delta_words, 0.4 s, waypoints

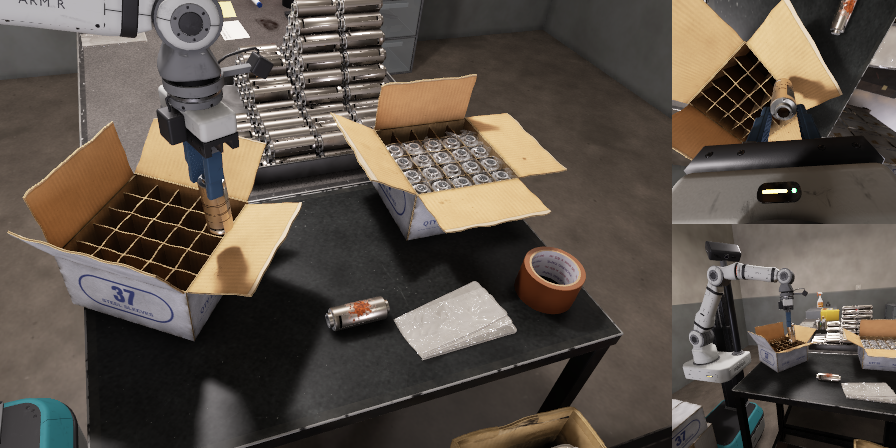R -143 460 582, 1 100 -3, 63 -3 -78, 36. Camera 1498, 4 67 74, 100 -6 0

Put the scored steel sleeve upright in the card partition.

R left 58 down 30 away 29 tipnear 2 ccw 4 tipleft 5 close 10
